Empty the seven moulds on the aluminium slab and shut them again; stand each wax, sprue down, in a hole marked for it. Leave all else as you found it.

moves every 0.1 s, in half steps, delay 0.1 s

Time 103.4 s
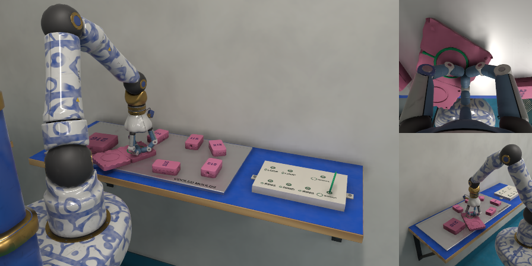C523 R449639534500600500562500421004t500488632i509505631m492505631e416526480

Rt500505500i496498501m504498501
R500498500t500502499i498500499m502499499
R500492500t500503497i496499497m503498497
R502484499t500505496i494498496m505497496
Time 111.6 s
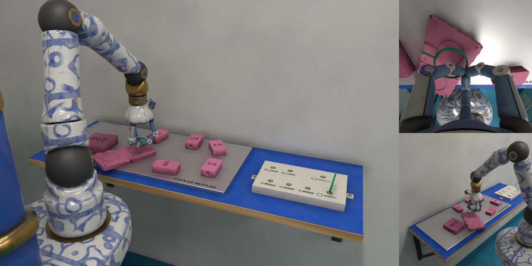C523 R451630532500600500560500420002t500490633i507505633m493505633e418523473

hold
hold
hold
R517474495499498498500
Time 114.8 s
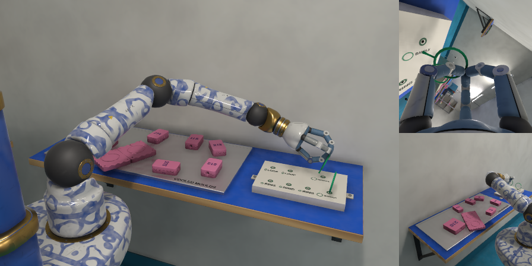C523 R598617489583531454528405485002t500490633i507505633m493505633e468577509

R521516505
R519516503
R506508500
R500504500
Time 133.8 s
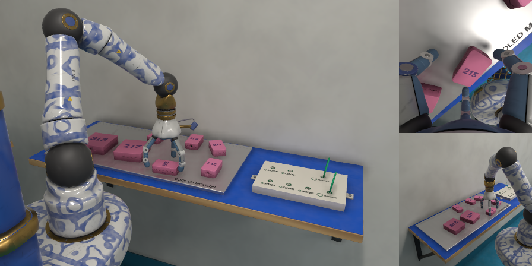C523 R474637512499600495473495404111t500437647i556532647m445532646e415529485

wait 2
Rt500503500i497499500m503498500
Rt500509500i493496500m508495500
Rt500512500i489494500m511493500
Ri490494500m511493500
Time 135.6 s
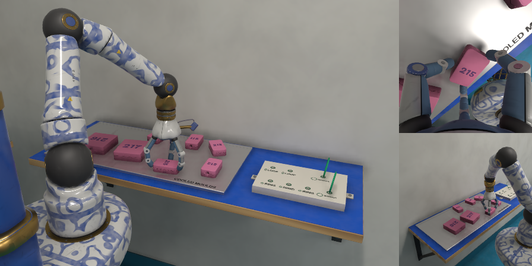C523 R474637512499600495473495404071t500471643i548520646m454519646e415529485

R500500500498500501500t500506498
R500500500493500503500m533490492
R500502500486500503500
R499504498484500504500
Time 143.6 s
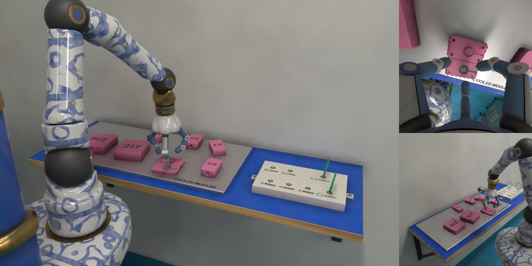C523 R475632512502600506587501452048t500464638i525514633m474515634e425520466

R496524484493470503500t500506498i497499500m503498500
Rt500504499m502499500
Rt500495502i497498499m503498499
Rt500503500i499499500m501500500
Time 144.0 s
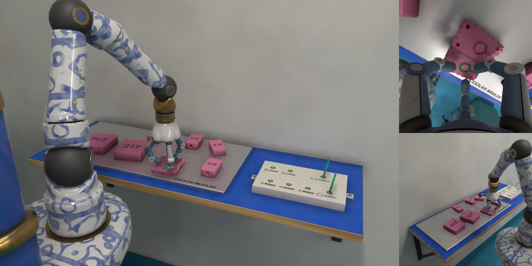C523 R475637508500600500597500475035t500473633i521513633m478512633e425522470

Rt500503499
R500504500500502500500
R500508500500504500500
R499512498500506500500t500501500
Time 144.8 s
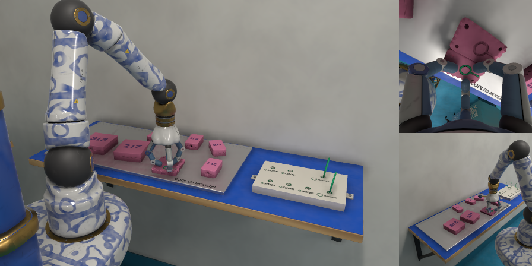C523 R474639508500600500596500471031t500476633i520512633m480512633e425523473

R500512500
R500500500
Ri501500501
hold
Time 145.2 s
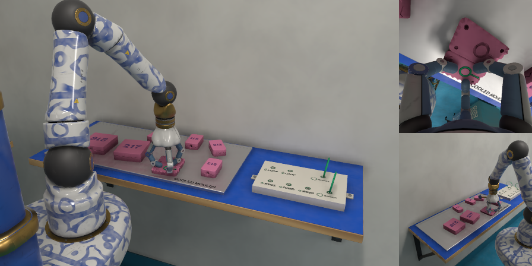C523 R474640508500600500596500471031t500476632i520512632m479512632e426523474

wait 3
R500502500t500503500i498499500m502498500
R500506500t500508500i496498500m507496500
Rt500505500m504497500
Rt500503500i496498500m504498500
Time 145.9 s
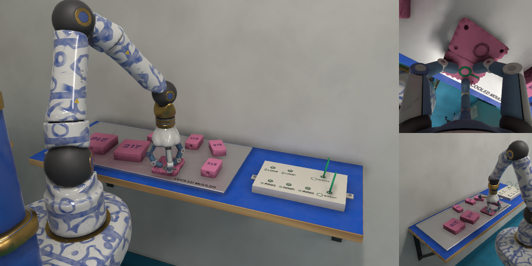C523 R475640508500600500596500471028t500479632i520511632m481511632e426523474

Rt500502500i496498500m504498500
R500504500
Rt500503501i496498501
R500502500t500499500i501500500m500499500
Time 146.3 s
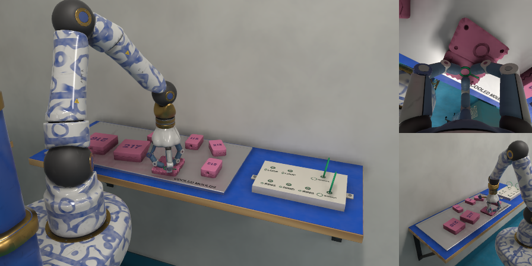C523 R474641508500600500596500471019t500482632i515509632m485509632e426523474

Rt500500499i499499499m502498498
Rm502498498
Rt500502500i498499500m503498499
R500500500t500502500
hold
R500498500
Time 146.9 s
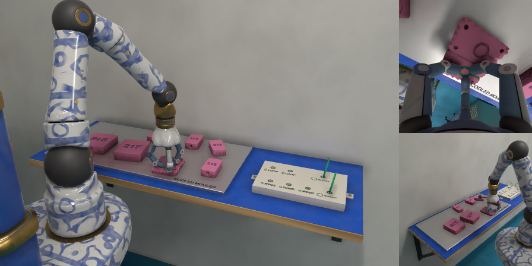C523 R474640508500600500596500471019t500482632i515508632m485509633e426523474

R500496500
R500492500
R500484500
R500480500
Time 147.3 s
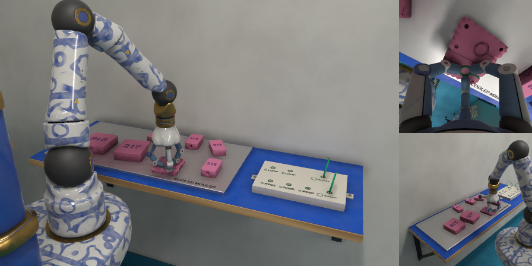C523 R474640508500600500596500471019t500482633i515508633m485509633e426523473

R500474500
R500470500
R500480500
hold
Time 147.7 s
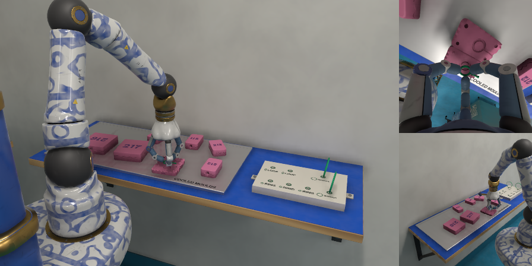C523 R474634508500600500596500471019t500482633i515508633m485509633e425521468

hold
hold
R517476495499494496500
R538452487496486495500
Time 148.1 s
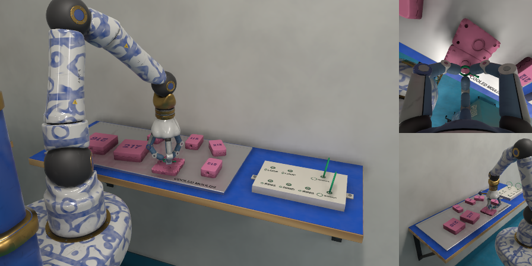C523 R474633508500600500596500471019t500482633i515508633m485509633e425521468

R562450478491464488500
R582460472484440481500
R588470472476428477500
R587478470470426479500
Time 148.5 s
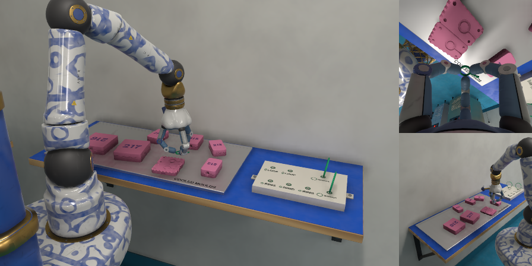C523 R487624503509599495600491498019t500482633i515508633m485509633e427520464

R585484471467426481500
R582488474465428482500i498499498
R582492474460428486500
R582494472456430487500
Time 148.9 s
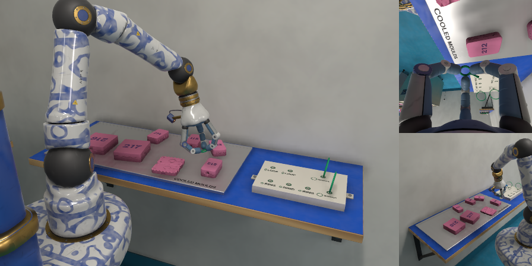C523 R506620497530594483583483553019t500482633i515508633m485509633e429521468

R580496473453432489500
R578498474451434489500
R580500473448436493500
R580502473442438495500e517530554
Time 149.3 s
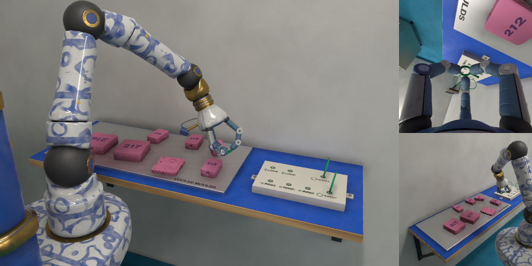C523 R524618491548583473546502589019t500482633i515508632m485509633e432524476

R580504473438442496500e518536562
R580506475438446496500
R582508472435448500500
R582510472432452501500
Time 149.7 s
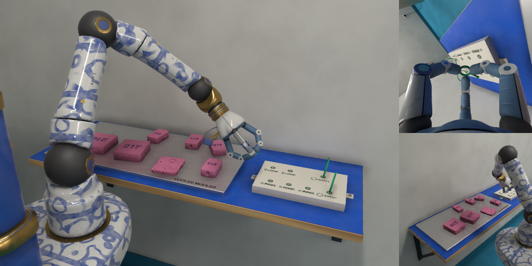C523 R542618484564567464506543590019t500482633i515508632m485509633e437531487

R583514472430456502500
R585518469428460502500
R588524468427464505500
R587530470431470505500
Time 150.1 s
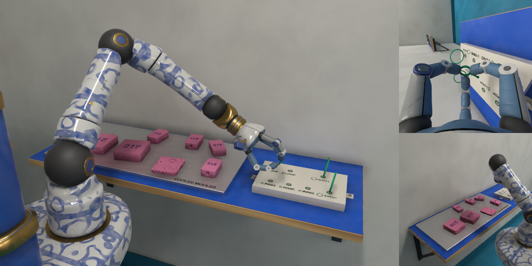C523 R561620478576548456480582554019t500482633i515508632m485509633e445546501

R575542473449478503500
R552546480473488502500
R528532489487494501500
hold
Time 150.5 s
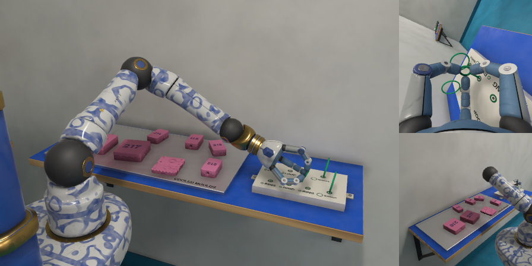C523 R576626473582533454472594518019t500482633i515508632m485509633e456566511

R500502500
hold
R501502502
R510508513
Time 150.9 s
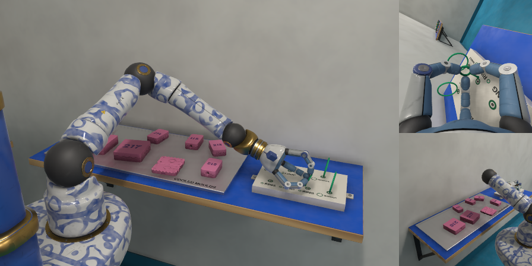C523 R578628472583532454472595515019t500482633i515508632m485509633e456569512

R520516524
R517516517
R509510505
R504504499
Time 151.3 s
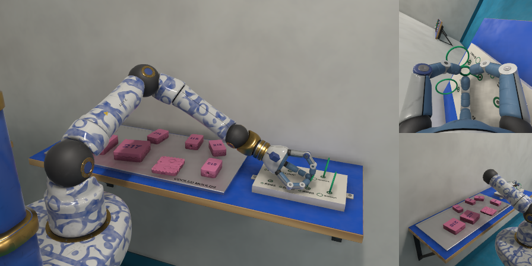C523 R581631475583532454472595515019t500482633i515508632m485509633e459570511

R502504499
hold
hold
hold
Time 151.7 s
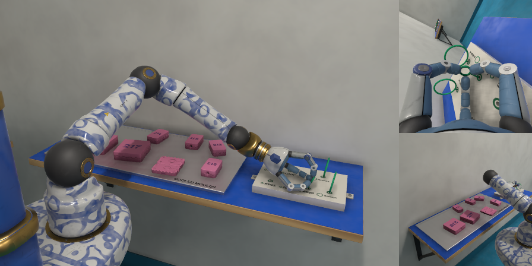C523 R582632475583532454472595515019t500482633i515508632m485509633e460571511

R499500498
hold
R500502500
R500504500
hold
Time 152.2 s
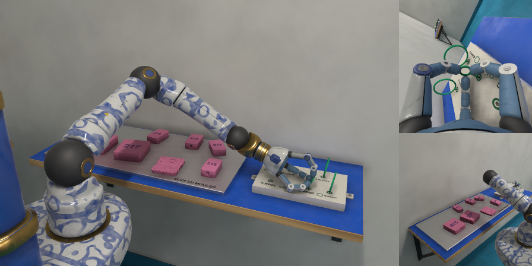C523 R582632475583532454472595515019t500482633i515508632m485509633e460571511

hold
R500500500
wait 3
R500502500
hold
R500504500
hold
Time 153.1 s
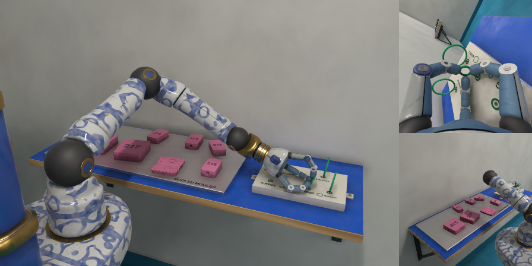C523 R582633475583532454472595515019t500482633i515508632m485509633e460572511

R500502500
hold
hold
Ri499499500m502498499
Rt500501500i499500500m501499500
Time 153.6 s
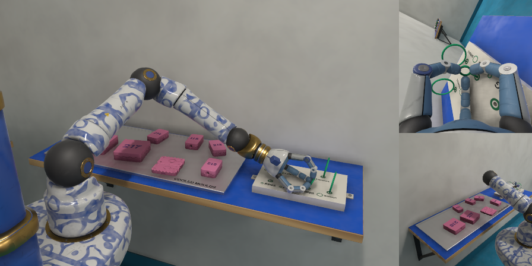C523 R582633475583532454472595515019t500482633i515508632m485508633e460572512

Rt500499500i501500500m499500500
Rt500498500i501501500m499501500
Rt500497500i502501500m498502500
Rt500494500i505503500m494504500
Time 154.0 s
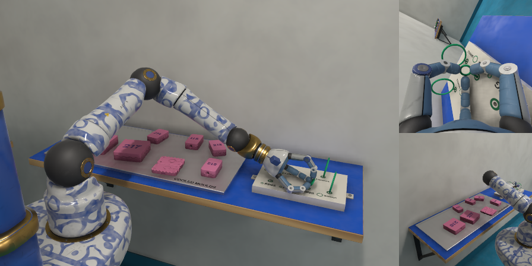C523 R582633475583532454472595515020t500481633i516509632m485509633e460572511

Ri505503500
hold
hold
Ri501501500
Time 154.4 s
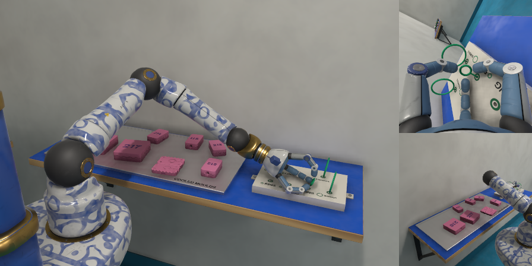C523 R582633475583532454472595515031t500476633i520511632m480512633e460572512

R500500500501500502500m499501500
R500500500508500514500
R500498500515498526500m499501500
R503496497519496531500
R506494498518494534500
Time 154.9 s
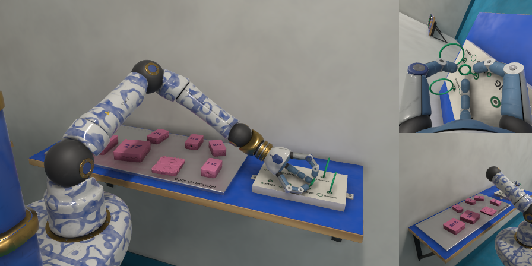C523 R581634475580542456463591520033t500475633i521512632m479512633e464563505

R504498499518492534500
R502500499518490534500
R498502501515490526500
R493502503510490520500
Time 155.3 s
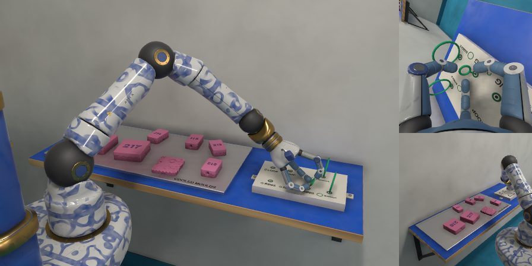C523 R582634475568565467441576527033t500475633i521512632m478512633e473548484

R485502506508490514500
R483500505506492510500
R481494507505496513500
R482482509507498517500
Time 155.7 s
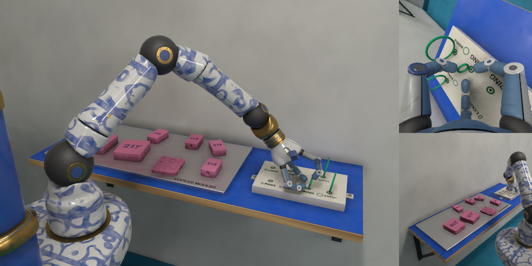C523 R579634476563574475431567527033t500475633i521512632m478513633e475543475

R478470511508500520500
R470458516509500524500
R455458526509500524500
R443464531507500519500
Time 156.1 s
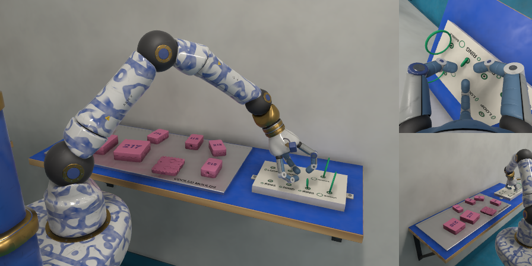C523 R574629479551583480422555530033t500475633i521512632m478513633e475539466

R459478522504500511500
hold
hold
hold
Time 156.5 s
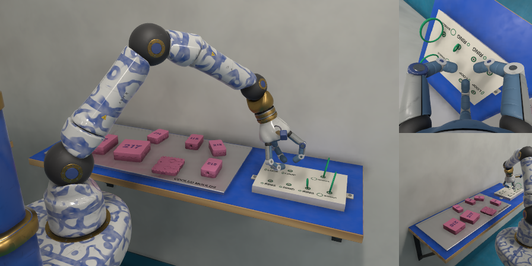C523 R565624484544588483417547531033t500475633i521512632m478513633e471535463

R478480509501506502500t500497500i502502500m498501500
R453462518503514503500t500492500i507504501m493504501
R423458533509528505500t500489505i512507508m489507508
R402468541512544508500t500484514i515508514m487507513
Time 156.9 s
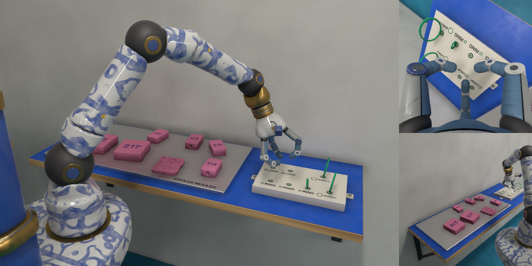C523 R560620485542589482418545536039t500472633i523514633m476514633e468533463

R386476545513558510500t500483512i515508511m488507510
R381482547513564510500t500482507i516509506m484509506
R380488549510568509500t500483502i515509502m483510503
R380494549508570510500t500485500i514508501m484509501
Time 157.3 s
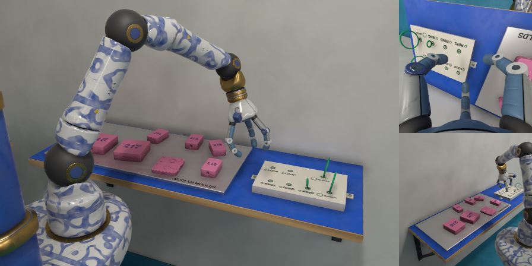C523 R537615495529593478437536569078t500452646i541524646m460523645e457527465

R380500549506570509500t500489499
R379502547501570508500t500495500
R379506547499570509500t500498500m498501500
R380512549497568508500
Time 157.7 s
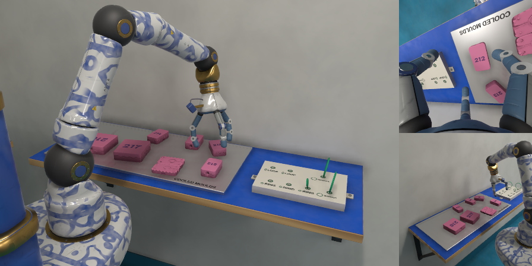C523 R510614505511595472478530593110t500437646i555531647m445531646e449526469

R383522548494562507500
R390530543493554505500
R414540534494538502500
R440544523496522501500
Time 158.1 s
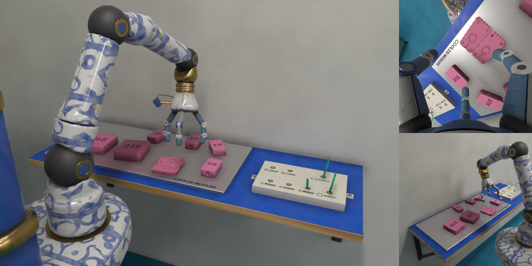C523 R487618514495595468515532594111t500436647i555531647m444532646e445527475

R470530512
hold
hold
R500500500
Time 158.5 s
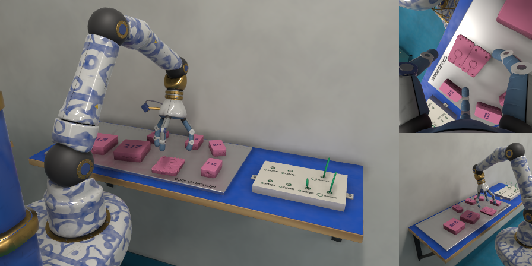C523 R476625518490594467528534590111t500436647i555531647m444532646e445528478

R500504500
R501524497501498502500
R502546495501496502500
R501550497
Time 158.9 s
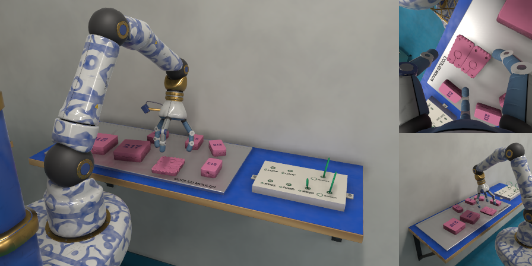C523 R476627518490594468528534590111t500436647i555531647m444532646e445529479

R500542500
R500530500
R500518500
hold
